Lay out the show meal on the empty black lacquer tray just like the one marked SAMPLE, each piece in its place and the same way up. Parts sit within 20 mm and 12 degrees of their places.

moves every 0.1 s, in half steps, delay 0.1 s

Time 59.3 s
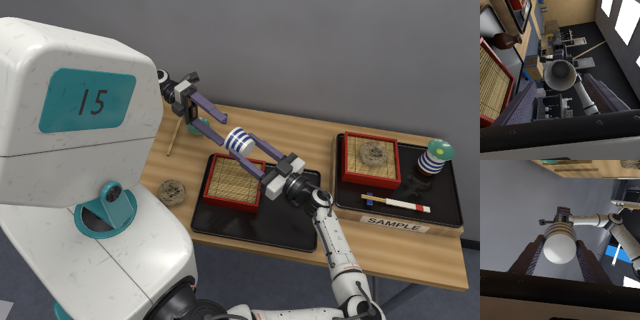C555 R507709406427500569431500427064e563692287 L494709417573505432503400497095e382710421

R538522498484496452500 L398506546545500547500e433402522
R548528496480494441500 L398508542545500549500e445414509
R556528497479490437500 L396508542547502551500e460424505
R558530496477486437500 L396508544547502551500
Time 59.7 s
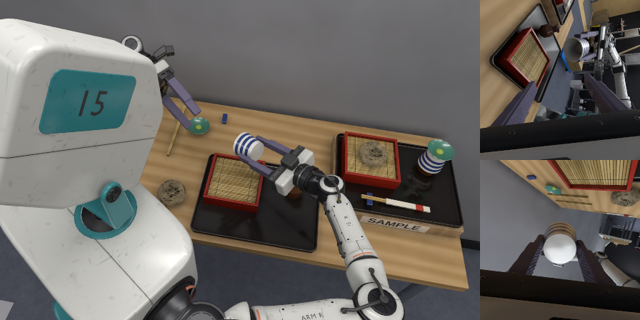C555 R517715406432538563438518423064e566669291 L468710429562554443539416463095e366687425

R560530494476484439500 L398506544545500549500
R561528492474482440500 L403502541542500546500
R561526490472480442500e464424563 L424500533533502537500
R561526490470478444500e455434570 L447500523523502527500
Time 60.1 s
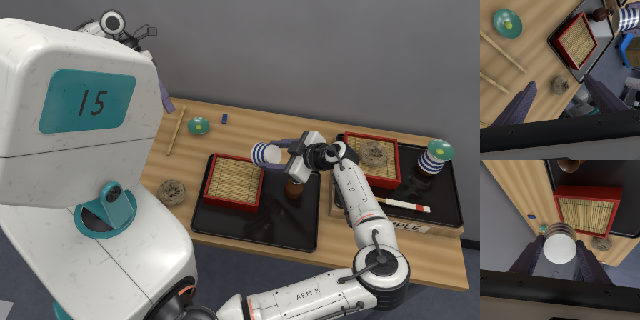C555 R531721404452576544460526412064e560650303 L446711438536587467564451441095e362678424

R561524490468474445500e448450578 L474500513513502514500
R561522490467472447500e443466581 L490500504
R559524490465472451500e441488583 L500502500
R553530489466474457500e450514575
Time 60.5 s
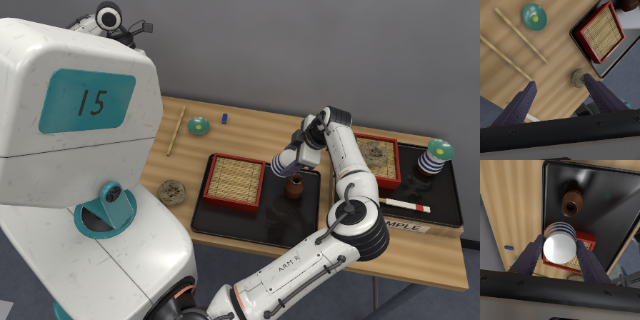C555 R545726401483597516487514402064e548643320 L441711440527593474567462437095e362677424

R533536492477482471500e470526550
R514538498488490488500
R504526497495496497500
hold
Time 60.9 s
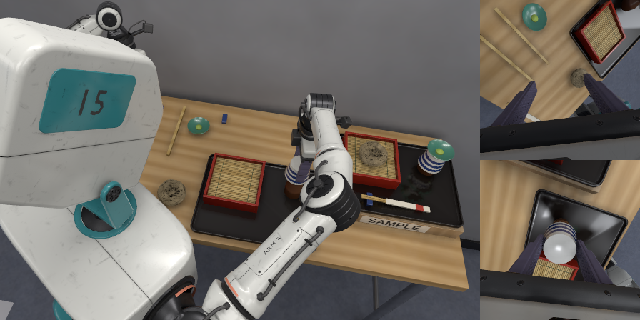C555 R552733400500600500500500400064e544648328 L441711440527593474567462437095e362678425

hold
R498500500500500500500
hold
hold
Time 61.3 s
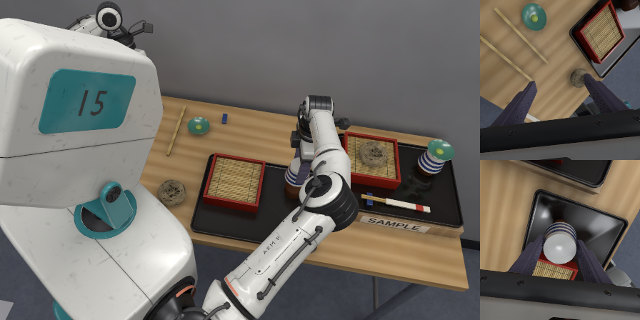C555 R552733400500600500500500400064e544647328 L441711440528593474567462437095e362678425

hold
L500502498
hold
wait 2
R500516500
